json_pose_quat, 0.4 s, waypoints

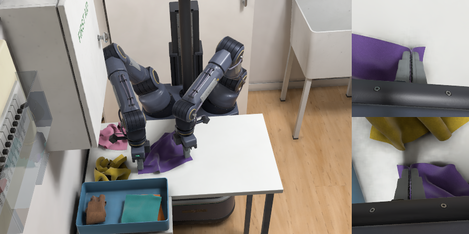R 549 -213 905, 4 0 -100, -100 -6 -4, 2. L 498 -33 900, 1 0 -100, 94 33 1, 2. Base. Camera 1709 -53 2169, -75 -1 -66, 3 100 -5
{"right": {"position": [0.549, -0.213, 0.905], "rotation": [0.014, -0.727, 0.686, -0.016], "gripper": 0.002}, "left": {"position": [0.498, -0.033, 0.900], "rotation": [0.005, 0.578, 0.816, 0.004], "gripper": 0.002}, "base": [0.000, 0.000, 0.000]}

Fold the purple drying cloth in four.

{"right": {"position": [0.534, -0.206, 0.939], "rotation": [0.023, -0.769, 0.638, -0.028], "gripper": 0.000}, "left": {"position": [0.493, -0.012, 0.940], "rotation": [0.026, 0.624, 0.781, 0.019], "gripper": 0.000}}
